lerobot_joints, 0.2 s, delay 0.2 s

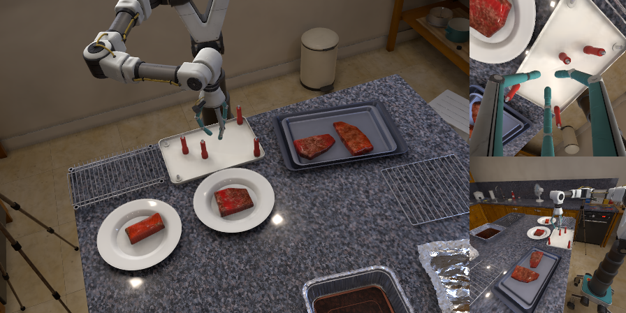R joints 85 29 -84 90 -95 94 45, 518 -33 124, 0 0 -100, -96 -27 0, 33, tips 0 -23 200, 20 11 200, -20 11 199. Torso joints 450. Base. Camera 1707 -80 1258, -68 6 -73, 16 98 -7
{"j1.pos": 84.9, "j2.pos": 28.6, "j3.pos": -83.5, "j4.pos": 90.2, "j5.pos": -94.7, "j6.pos": 93.8, "j7.pos": 45.2, "grip.pos": 19, "thumb_x.pos": 0.0, "thumb_y.pos": -23.3, "thumb_z.pos": 199.7, "index_x.pos": 19.9, "index_y.pos": 11.4, "index_z.pos": 199.6, "middle_x.pos": -19.6, "middle_y.pos": 11.3, "middle_z.pos": 199.2, "t1.pos": 450.1, "forward.pos": 0.0, "left.pos": 0.0, "turn_left.pos": 0.0}

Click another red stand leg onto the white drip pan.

{"j1.pos": 84.2, "j2.pos": 36.3, "j3.pos": -83.2, "j4.pos": 95.3, "j5.pos": -94.5, "j6.pos": 93.7, "j7.pos": 43.1, "grip.pos": 19, "thumb_x.pos": 0.0, "thumb_y.pos": -23.0, "thumb_z.pos": 199.5, "index_x.pos": 19.7, "index_y.pos": 11.7, "index_z.pos": 199.6, "middle_x.pos": -19.5, "middle_y.pos": 11.3, "middle_z.pos": 199.0, "t1.pos": 450.1, "forward.pos": 0.0, "left.pos": 0.2, "turn_left.pos": 0.0}
